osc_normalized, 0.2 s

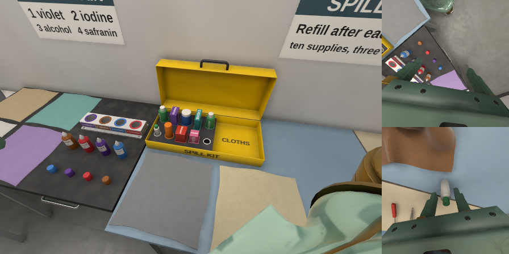R -32 -687 53, -2 -19 -98, 99 -13 0, 40. L 484 225 319, 0 0 -100, 0 100 0, 110. Base. Head -31 46. Camera 120 -42 568, 59 -36 -72, -52 -85 0

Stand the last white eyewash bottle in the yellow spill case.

[0.000, 0.000, 0.000, 0.000, 0.000, 0.000, 0.32, 0.000, 0.000, 0.000, 0.000, 0.000, 0.000, -1.00, 0.000, 0.000, 0.000, 0.000, 0.000]
